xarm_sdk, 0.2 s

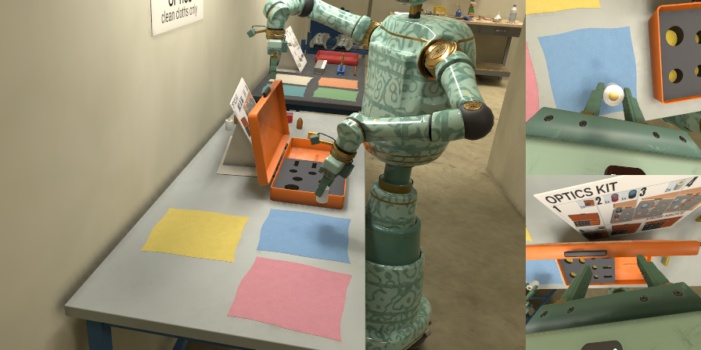R 461 -170 351, 1 1 -100, -21 -98 -1, 80. L 422 332 126, 24 -24 -94, -69 -73 1, 33. Base. Camera 901 1540 726, -22 -89 -40, -97 22 5
right.set_servo_cartesian([461.4, -169.9, 351.4, -179.5, -0.4, -12.3])
right.set_gripper_position(618)
left.set_servo_cartesian([422.0, 332.4, 126.0, 179.5, -20.1, -43.3])
left.set_gripper_position(255)
base.move(0.0, 0.0, 0.0)

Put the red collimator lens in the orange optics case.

right.set_servo_cartesian([450.8, -220.3, 349.8, -180.0, 0.0, -17.6])
left.set_servo_cartesian([421.9, 332.4, 126.3, 179.5, -20.1, -43.4])
left.set_gripper_position(4)
base.move(0.0, -0.3, 0.0)
